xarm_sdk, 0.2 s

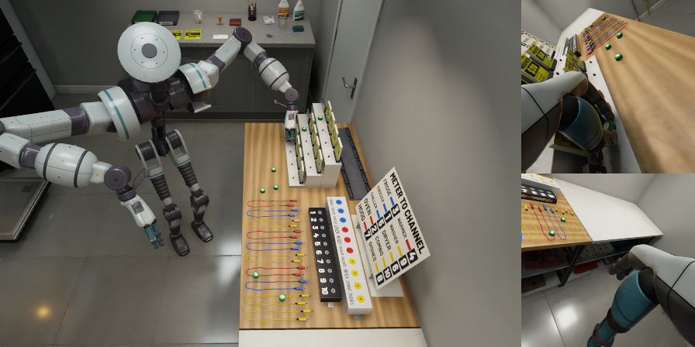R 578 -308 1097, 0 0 -100, 100 0 0, 119, tips 21 -14 152, 30 130 154, 6 130 155. L 288 658 891, 6 1 -100, -81 59 -4, 18, tips 22 -38 153, 30 -76 155, 6 -78 154. Base. Camera 1394 -394 2194, -54 41 -73, 59 81 1
right.set_servo_cartesian([578.5, -308.1, 1097.3, 180.0, 0.0, 89.9])
right.set_gripper_position(850)
right.move_thumb(21.3, -13.6, 151.9)
right.move_index(30.0, 129.6, 153.6)
right.move_middle(5.7, 130.3, 154.5)
left.set_servo_cartesian([287.6, 657.5, 891.4, -177.7, 2.5, -125.8])
left.set_gripper_position(131)
left.move_thumb(22.1, -38.0, 153.0)
left.move_index(29.9, -75.9, 154.6)
left.move_middle(5.7, -77.6, 154.2)
base.move(0.0, 0.0, 0.0)

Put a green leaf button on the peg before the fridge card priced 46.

right.set_servo_cartesian([578.5, -307.8, 1097.1, 180.0, 0.0, 89.9])
left.set_servo_cartesian([288.3, 656.9, 890.5, -177.7, 2.5, -125.8])
left.set_gripper_position(23)
left.move_thumb(22.2, -43.0, 152.0)
left.move_index(29.9, -71.9, 153.6)
left.move_middle(5.7, -75.6, 153.2)
